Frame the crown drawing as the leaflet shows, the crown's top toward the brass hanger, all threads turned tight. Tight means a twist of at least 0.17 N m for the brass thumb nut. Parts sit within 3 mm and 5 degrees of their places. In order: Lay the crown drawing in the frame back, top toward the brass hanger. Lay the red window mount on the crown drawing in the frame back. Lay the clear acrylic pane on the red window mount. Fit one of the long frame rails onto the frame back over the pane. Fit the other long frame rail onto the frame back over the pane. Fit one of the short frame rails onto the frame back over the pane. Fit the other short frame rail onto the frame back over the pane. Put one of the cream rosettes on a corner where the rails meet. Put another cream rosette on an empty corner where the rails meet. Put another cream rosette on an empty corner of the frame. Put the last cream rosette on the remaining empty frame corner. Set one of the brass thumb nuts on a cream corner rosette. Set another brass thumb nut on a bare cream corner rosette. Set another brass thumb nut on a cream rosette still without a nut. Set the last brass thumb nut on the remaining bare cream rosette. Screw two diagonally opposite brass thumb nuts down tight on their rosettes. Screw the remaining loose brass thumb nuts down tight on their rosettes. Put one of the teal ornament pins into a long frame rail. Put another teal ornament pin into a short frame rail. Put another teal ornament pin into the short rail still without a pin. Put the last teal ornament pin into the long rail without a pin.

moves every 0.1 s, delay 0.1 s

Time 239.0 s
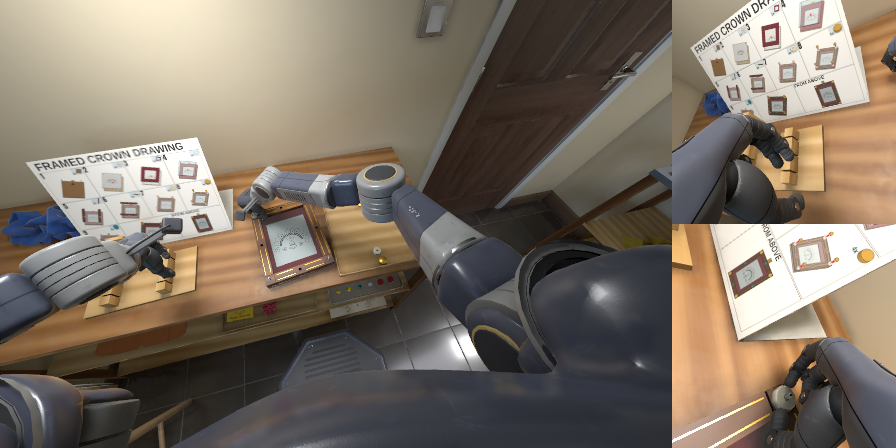C558 R432660359500600500412500547014t517526606i518566607m506544566r490542559l479540554e525584321 L408617295500600500570500428035t515478624i524429625m507428625r490460566l479461560e377550217 E487557

Ri500504500m500500502r500500501l500500501
Rm500500505r500498503l500500502
Ri499502500m500500506r500497504e497497501
R501495499m500500505
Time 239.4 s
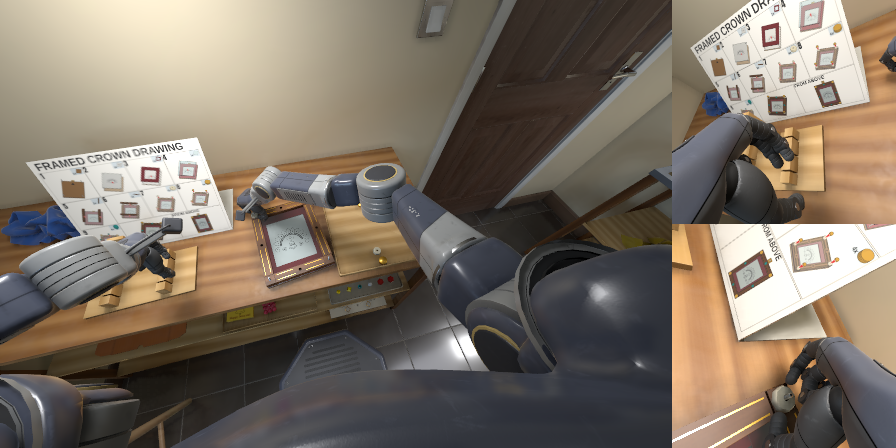C558 R432660359500600500412500547019t517523606i518570608m506544568r490541560l478540554e525584321 L408617295500600500570500428035t515478624i524429625m507428625r490460566l479461560e377550217 E487557

R501489499m500500503r500500502l500500502
R501485499m500500502r500500502
R503484498500499500500t500498500i500502500
R510488497500497500500m500500501r500500502l500500502
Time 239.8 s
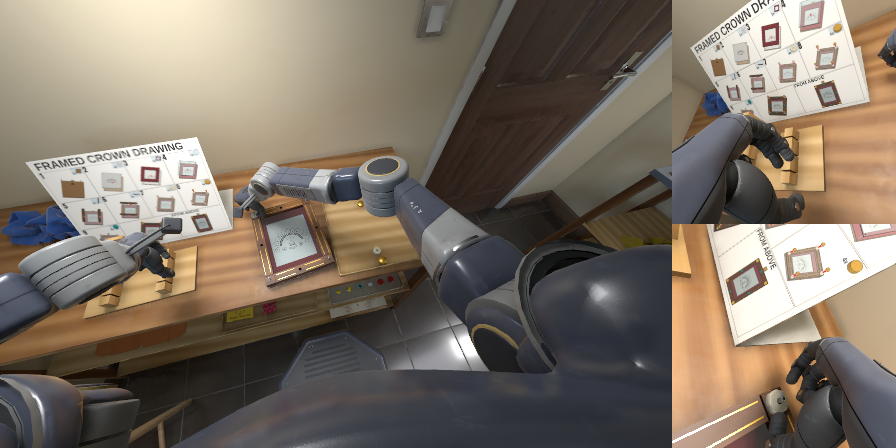C558 R432655358500600500412500547020t517523606i517571608m506543573r490539564l478540557e526581322 L408617295500600500570500428035t515478624i524429625m507428625r490460566l479461560e377550217 E487557

R520492494500496500500r500501502l501499503
R532493490500493500500t499499500
R541491487500491500500e546495510
R547491485500489500500e550495507
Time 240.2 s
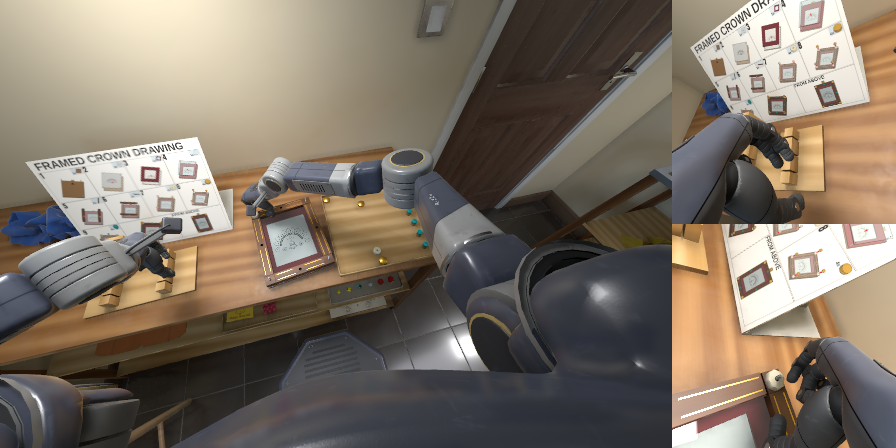C558 R442652356500600500408500539023t517521606i517573608m506543574r491540566l479539560e537579326 L408617295500600500569500428035t515478624i524429625m507428625r490460566l479461560e377550217 E487557

R550492485500488500500e553499502
R550495484499488499500e551502497
R550497484499489499500e549503493
R550498484499488500500e547504489
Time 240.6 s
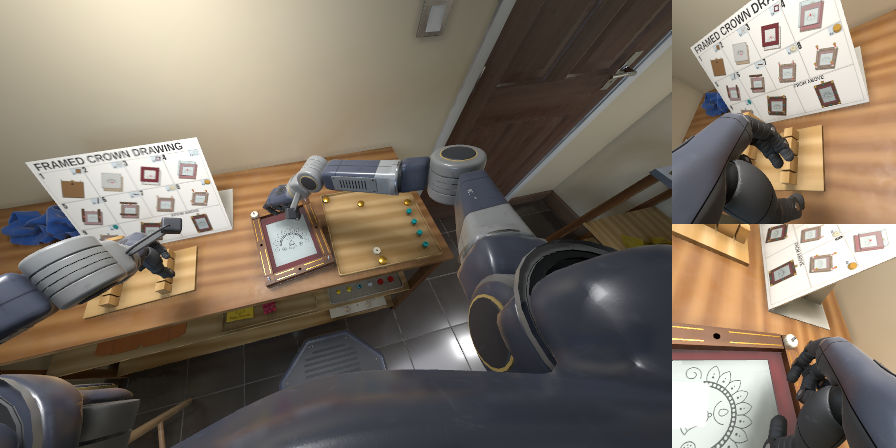C558 R463649350500600501403500523023t516520606i517573608m506543574r491540566l479539560e559578328 L408617295500600500569500428035t515478624i524429625m507428625r490460566l479461560e376550217 E487557

R550499485499488500500e546505485
R550500485500488500500e544505482
R551501484500488500500e542505479
R550500484499488499500
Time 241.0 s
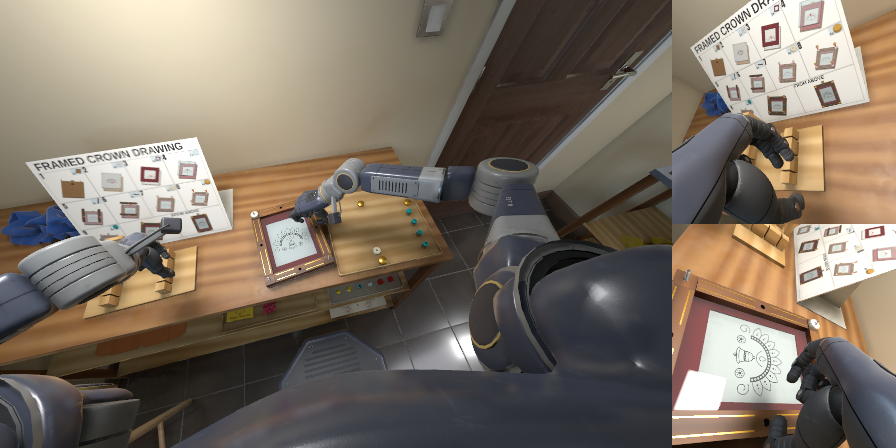C558 R484649344499600501400499506023t516520606i517573608m506543574r491540566l479539560e580579322 L408617295500600500570500428035t515478624i524429625m507428625r490460566l479461560e376550216 E487557

R550500485499488499500
R550501485499488500500
R550502485499488500500e531503472
R550503485500488499500e528499473
